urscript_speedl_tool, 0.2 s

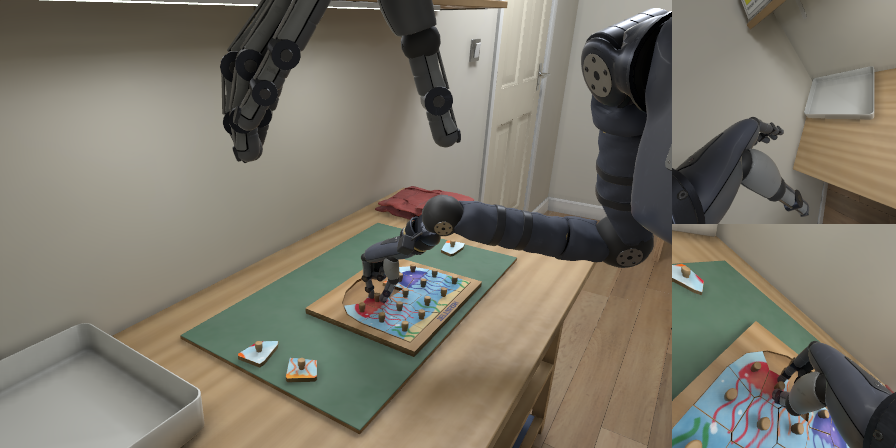R 78 504 881, -7 100 4, -83 -7 55, 3, tips 15 33 125, 16 58 127, 6 44 67, -10 41 59, -22 40 54. L 8 60 300, 0 100 0, 99 0 12, 96, tips 15 12 123, 21 -106 124, 4 -106 125, -13 -107 122, -28 -104 102. Base. Camera 543, 0 37 93, 100 1 0

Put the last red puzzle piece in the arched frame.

speedl(in_tool([0.001, -0.001, 0.001, 0.00, 0.00, 0.00]), a=5) # right
rq_move(241) # right
set_thumb([0.000, -0.017, 0.001]) # right
set_index([0.000, 0.018, 0.001]) # right
set_middle([0.000, 0.000, 0.000]) # right
set_ring([0.000, 0.000, 0.000]) # right
set_little([0.000, 0.000, 0.000]) # right
speedl(in_tool([0.000, 0.000, 0.000, 0.00, 0.00, 0.00]), a=5) # left
rq_move(0) # left
set_thumb([0.000, 0.000, 0.000]) # left
set_index([0.000, 0.000, 0.000]) # left
set_middle([0.000, 0.000, 0.000]) # left
set_ring([0.000, 0.000, 0.000]) # left
set_little([0.000, 0.000, 0.000]) # left
set_base([0.000, 0.000, 0.00])
